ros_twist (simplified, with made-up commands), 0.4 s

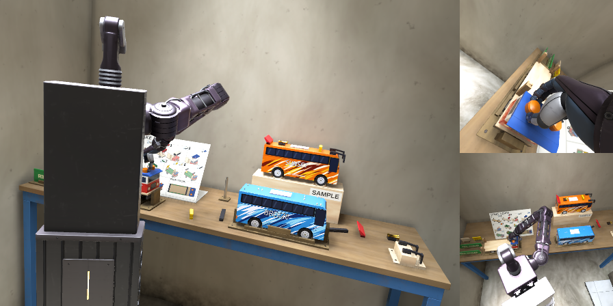R 440 -92 949, -1 -1 -100, 48 88 -1, 20, tips 12 23 104, 20 56 105, 6 56 105, -8 35 47, -18 35 43. Base. Camera -1021 -190 1358, 96 -18 -20, -16 -98 11

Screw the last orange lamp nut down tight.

twist: {linear: {x: 0.001, y: 0.001, z: -0.001}, angular: {x: -0.01, y: 0.00, z: -0.84}}
gripper: {position: 0.005}
thumb: {thumb_x: 0.000, thumb_y: 0.000, thumb_z: 0.000}
index: {index_x: 0.000, index_y: 0.000, index_z: 0.000}
middle: {middle_x: 0.000, middle_y: 0.000, middle_z: 0.000}
ring: {ring_x: 0.000, ring_y: 0.000, ring_z: 0.000}
little: {little_x: 0.000, little_y: 0.000, little_z: 0.000}
cmd_vel: {linear: {x: 0.000, y: 0.000}, angular: {z: 0.000}}
